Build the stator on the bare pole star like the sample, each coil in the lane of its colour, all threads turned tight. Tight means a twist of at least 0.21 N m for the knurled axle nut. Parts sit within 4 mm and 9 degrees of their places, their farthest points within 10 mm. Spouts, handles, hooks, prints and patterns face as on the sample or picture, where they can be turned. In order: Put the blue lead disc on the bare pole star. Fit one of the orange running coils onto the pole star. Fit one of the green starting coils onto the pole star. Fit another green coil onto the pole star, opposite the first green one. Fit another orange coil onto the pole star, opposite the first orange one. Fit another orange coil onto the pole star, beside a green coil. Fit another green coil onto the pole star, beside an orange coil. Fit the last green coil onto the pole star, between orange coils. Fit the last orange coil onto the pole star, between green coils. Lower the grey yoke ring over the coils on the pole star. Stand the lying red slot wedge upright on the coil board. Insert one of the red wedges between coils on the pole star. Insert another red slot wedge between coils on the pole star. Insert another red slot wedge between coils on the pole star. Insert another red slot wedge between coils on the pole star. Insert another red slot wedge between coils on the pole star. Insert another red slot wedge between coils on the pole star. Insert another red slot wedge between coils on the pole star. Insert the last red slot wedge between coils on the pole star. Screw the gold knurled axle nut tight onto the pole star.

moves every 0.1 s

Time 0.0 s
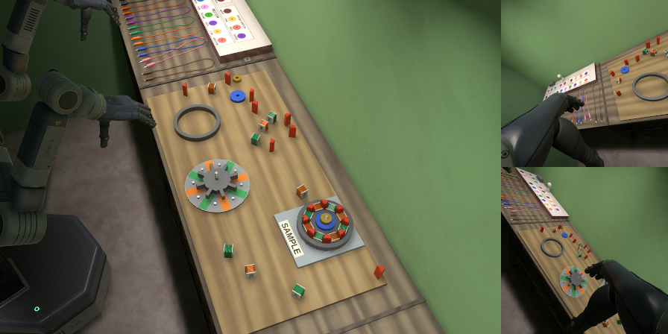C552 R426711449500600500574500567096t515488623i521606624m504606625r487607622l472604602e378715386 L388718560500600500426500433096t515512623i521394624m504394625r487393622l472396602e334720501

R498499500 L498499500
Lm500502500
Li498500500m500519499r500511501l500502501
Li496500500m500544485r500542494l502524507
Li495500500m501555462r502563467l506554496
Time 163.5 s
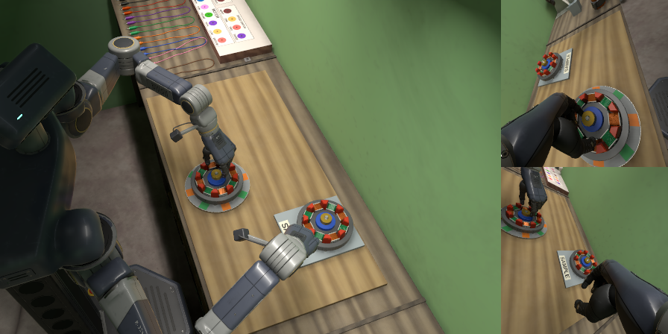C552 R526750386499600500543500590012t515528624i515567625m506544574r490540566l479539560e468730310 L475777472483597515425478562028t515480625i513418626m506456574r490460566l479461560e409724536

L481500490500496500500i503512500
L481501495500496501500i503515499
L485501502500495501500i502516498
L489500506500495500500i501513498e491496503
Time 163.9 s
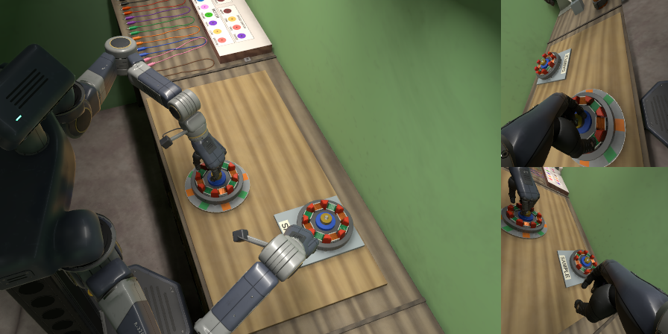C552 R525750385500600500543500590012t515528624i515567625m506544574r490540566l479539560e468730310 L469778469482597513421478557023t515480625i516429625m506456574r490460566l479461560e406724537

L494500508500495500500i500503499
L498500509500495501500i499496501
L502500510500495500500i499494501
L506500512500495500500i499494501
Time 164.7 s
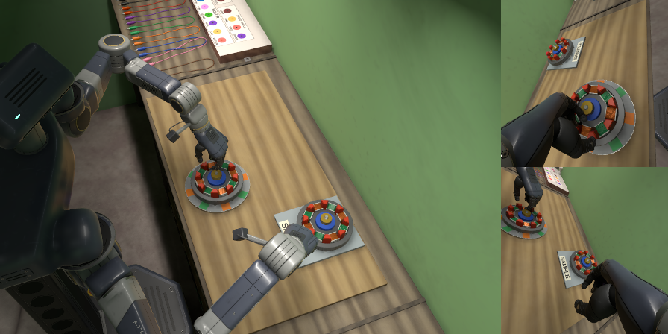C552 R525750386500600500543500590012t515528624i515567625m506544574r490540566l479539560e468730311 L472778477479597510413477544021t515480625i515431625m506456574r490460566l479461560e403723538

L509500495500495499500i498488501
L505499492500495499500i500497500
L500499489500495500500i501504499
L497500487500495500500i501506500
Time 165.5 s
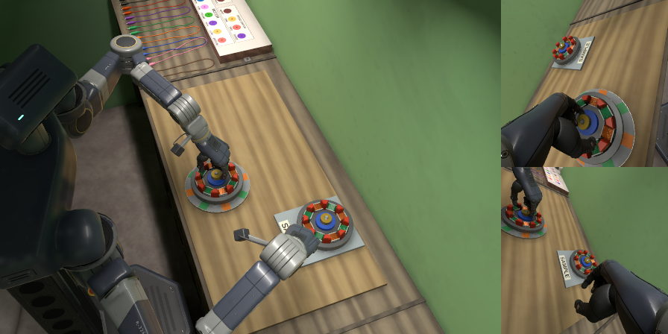C552 R526750386499600500543500590012t515528624i515567625m506544574r490540566l479539560e468730310 L473778468479598507407478530029t515480625i514417626m506456574r490460566l479461560e411722535

L484501495500495501500i502517498
L487501502500495500500i501514498
L492500506500495500500
L495500508500495500500i499496501
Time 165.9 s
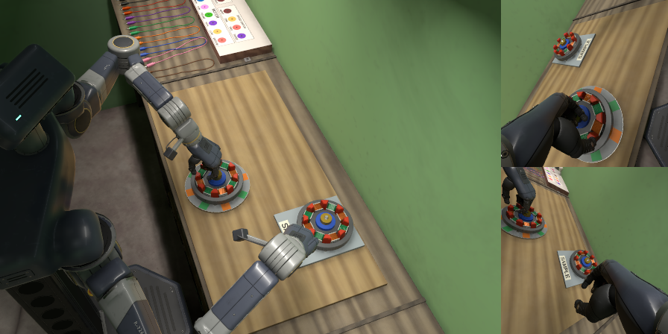C552 R525750386500600500543500590012t515528624i515567625m506544574r490540566l479539560e468730310 L467778467478597505405478522020t515480625i516434624m506456574r490460566l479461560e409723536

L498500511500495500500i499494501
L501500513500495500500i499493501
L505500515500495500500i498493501
L509501515500494500500i498491501
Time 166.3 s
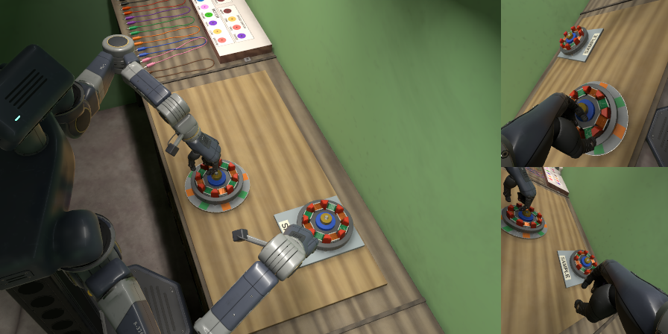C552 R525750385500600500543500590012t515528624i515567625m506544574r490540566l479539560e468730311 L467778472478597504404478516020t515480625i517434624m506456574r490460566l479461560e405723537

L511501512500494500500i497488502
L511501506500495500500i498486502
L509501499500495500500i498488501e511498496
L506500494501495500500i500498500e514496496
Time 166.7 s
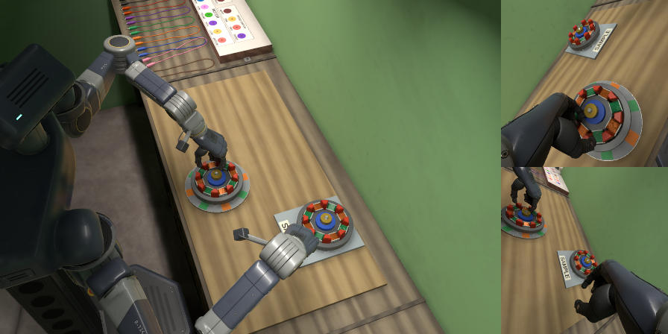C552 R526750386499600500543500590012t515528624i515567625m506544574r490540566l479539560e468730311 L472778475478597501403478508026t515480625i514423626m506456574r490460566l479461560e406723537

L504499491501495500500i500502500e516497495
L502499488500496500500i501503500
L500500488499497500500i501504499
L498500490499498500500i502506499
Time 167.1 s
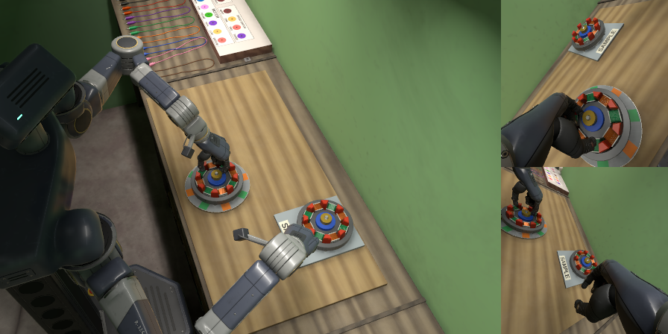C552 R526750386500600500543500590012t515528624i515567625m506544574r490540566l479539560e468730310 L474778472478597501403478501027t515480625i513421626m506456574r490460566l479461560e412723535

Li502508499
L496500495i503510499
Li503512499
Li503513499
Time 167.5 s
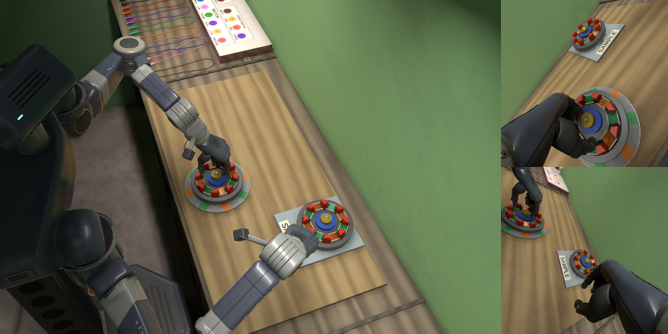C552 R526750386500600500543500590012t515528624i515567625m506544574r490540566l479539560e468730310 L474778470478598500402478499028t515480625i514419625m506456574r490460566l479461560e413723534

Li503515499
Li503516498
Li503517498
Li503518498
Li503519498
Li504520497
L494499493i504521497
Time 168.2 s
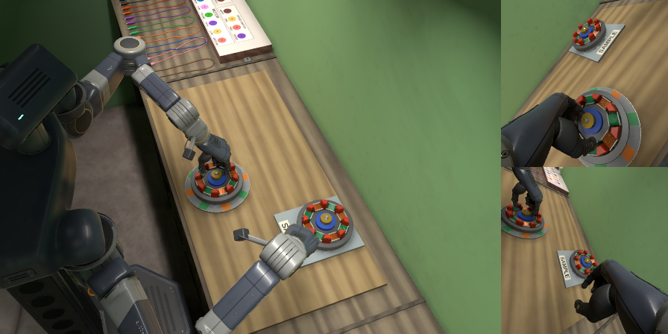C552 R526750386500600500543500590012t515528624i515567625m506544574r490540566l479539560e468730310 L475778470478598500402478499027t515480625i514421626m506456574r490460566l479461560e413723534

L492498489i503522496
R498499499 L489499486500500501500i503523496
L486500486500499501500i502525495
L485500491i501525495
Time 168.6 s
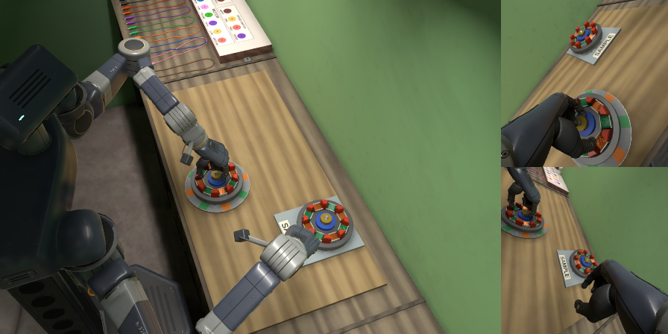C552 R526750385499600500543500590012t515528624i515567625m506544574r490540566l479539560e468730310 L472778465478598500402478499022t515480625i518430625m506456574r490460566l479461560e417723533

L486500498500499501500
L490500503500498500500i498492502
L493500506i498484504
L495500509500499500500i498484504
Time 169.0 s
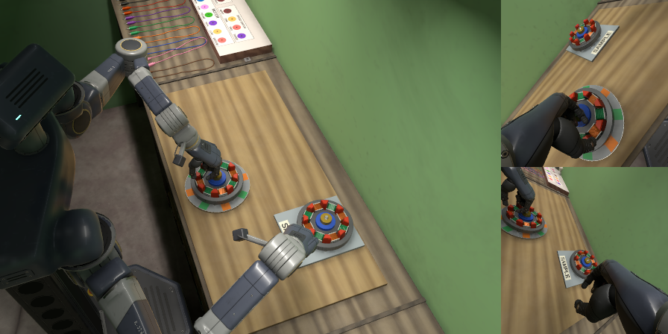C552 R525750386500600500543500590012t515528624i515567625m506544574r490540566l479539560e468730311 L468778465478598500403478496019t515480625i516436624m506456574r490460566l479461560e414724534

L496500513e486496506
L500500516500498500500i499493501
L504500518i498492500
L507501516500498500500i498490501
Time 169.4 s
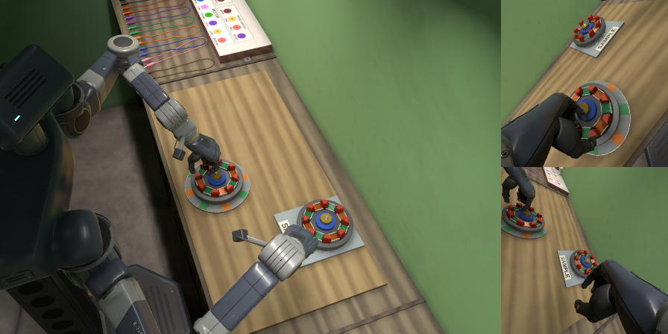C552 R525750385500600500543500590012t515528624i515567625m506544574r490540566l479539560e468730310 L467778471478597499403478495020t515480625i516434625m506456574r490460566l479461560e408723536

L509501512500498500500i498488501
L510501505i498488501
L509500498500499500500i498490500
L507499493500498500500i500501500
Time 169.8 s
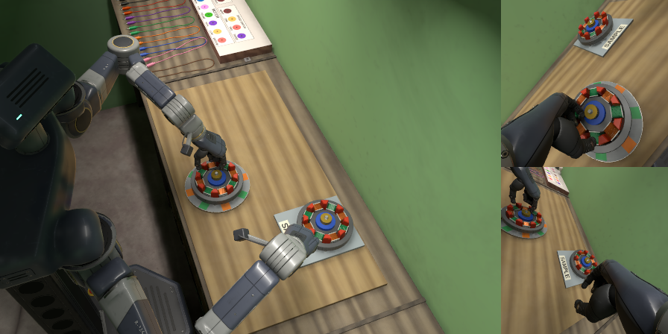C552 R526750386500600500543500590012t515528624i515567625m506544574r490540566l479539560e468730311 L471778474478597498403478493026t515480625i514422626m506456574r490460566l479461560e409723536

L505499489i501505500
L501500486500499500500i501506500
L498500482500499500500i502507500
L494500481500499500500i503509500
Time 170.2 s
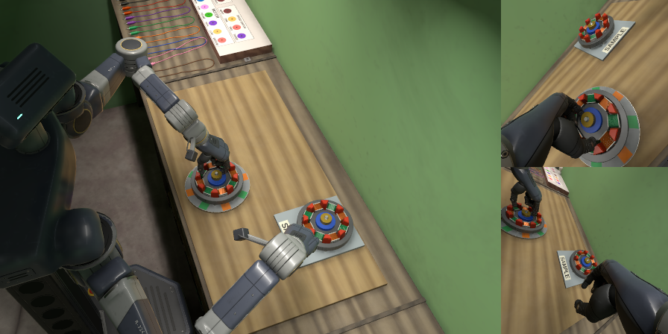C552 R526750386500600500543500590012t515528624i515567625m506544574r490540566l479539560e468730310 L474778469478598498403478489028t515480625i513417626m506456574r490460566l479461560e416723533

L490500482i503513499
L487501487499500501500i503516499e506498497
L487501494499499501500i501517498e502499498
L488500502500498500500i500512498e496500502
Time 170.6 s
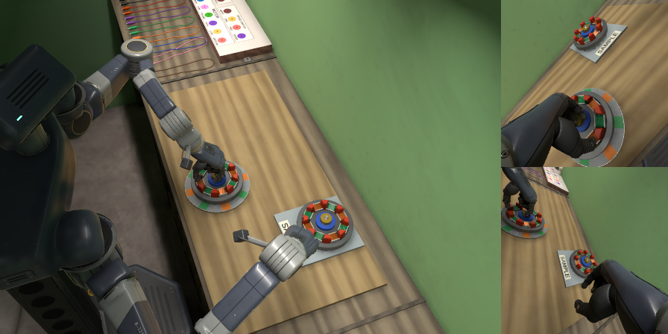C552 R525750385500600500543500590012t515528624i515567625m506544574r490540566l479539560e468730310 L470778463478597497403478488022t515480625i516431625m506456574r490460566l479461560e419723532

L491500506500498500500i499499500
L493500510i499494501
L495500513500499500500i499493501
L499500517500498500500i499493501
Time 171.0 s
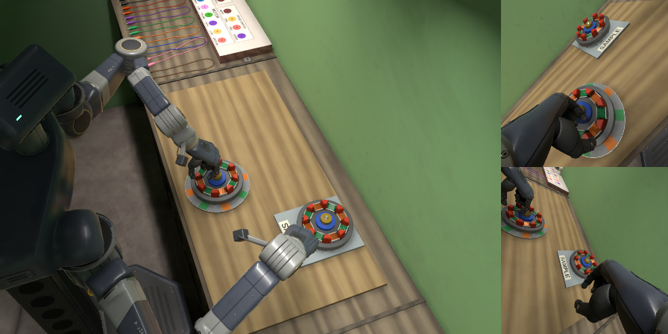C552 R526750385500600500543500590012t515528624i515567625m506544574r490540566l479539560e468730310 L467778466478597497403478486020t515480625i517433624m506456574r490460566l479461560e414724534

L502500518i498491501
L506501516500498500500i498489502
L509501513i497487502
L510501507501498500500i498487501
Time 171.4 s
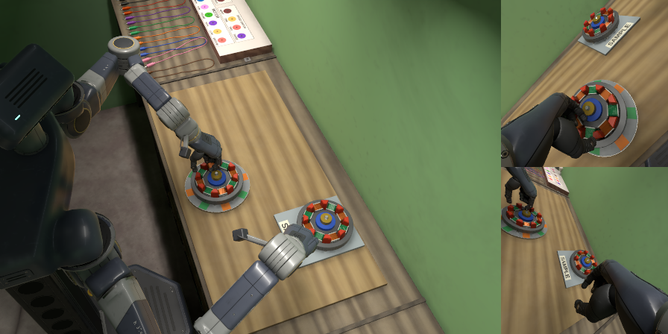C552 R525750386500600500543500590012t515528624i515567625m506544574r490540566l479539560e468730311 L469778473478597496404477484022t515480625i515430626m506456574r490460566l479461560e409724536

L509501500i498489500
L507500494500499500500i500498500
L505500490500498500500i501500500e515498494
L503500486i501502500e517498493
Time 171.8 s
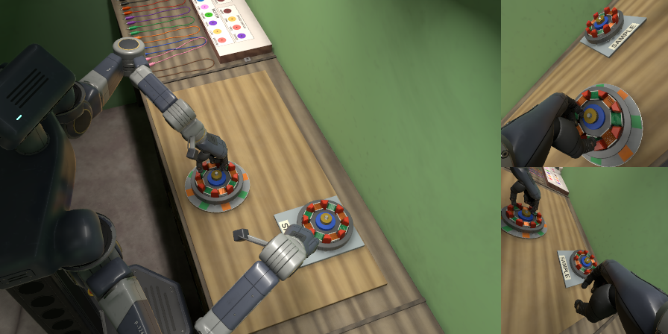C552 R526750386500600500543500590012t515528624i515567625m506544574r490540566l479539560e468730310 L473778472478597496404478481027t515480625i513421626m506456574r490460566l479461560e414723534

L501500482499499500500i501504500e517500492
L497500480499499500500i502507500
L492501481i503510500
L489501485499500501500i503514499
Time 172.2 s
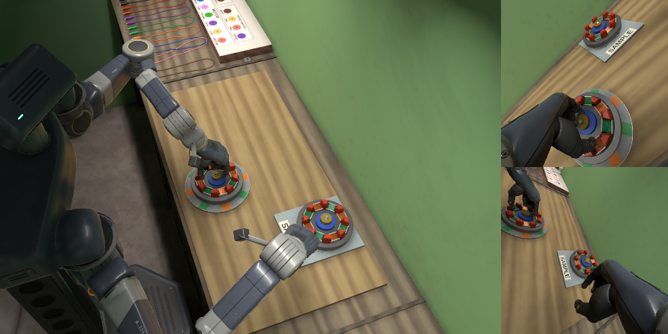C552 R526750386499600500543500590012t515528624i515567625m506544574r490540566l479539560e468730310 L474778465479598496405479479029t515480625i514416626m506456574r490460566l479461560e420723531

L487501491499499501500i503516499
L487501500i501514498
L489500505500499500500i500507499
L492500510500498500500i499498501
